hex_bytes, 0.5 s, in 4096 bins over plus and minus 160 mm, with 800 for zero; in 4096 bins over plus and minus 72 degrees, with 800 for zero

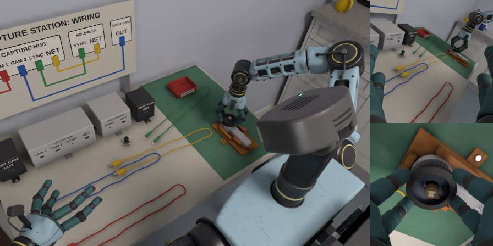R 244 837 821, 0 100 0, 94 0 -34, 42, tips 19 -29 131, 19 29 131, -19 29 131, -19 -29 131. L -208 652 368, 37 7 93, 87 -39 -31, 112, tips 19 66 131, 19 -66 131, -19 -66 131, -19 66 131. Base. Camera 897, 6 73 68, 100 -8 0

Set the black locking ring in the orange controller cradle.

8008008008067FF3F5C5E7FD8897B580074F77C80074877B8008C7775800800800800800800000800800800800800800800800800800800800800800800
